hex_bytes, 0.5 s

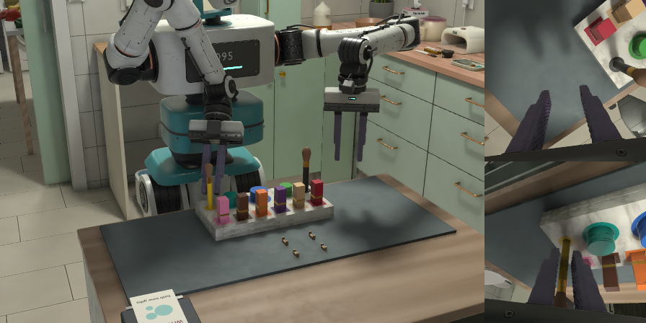R -81 617 1341, -9 79 -60, 99 0 -15, 18. L 256 566 1422, 0 100 0, -99 0 14, 43. Base. Camera 698, 0 38 93, 100 1 0

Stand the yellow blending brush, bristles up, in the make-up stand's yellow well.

6FA7EA364800800800DB1800800800800800800AAA800800800
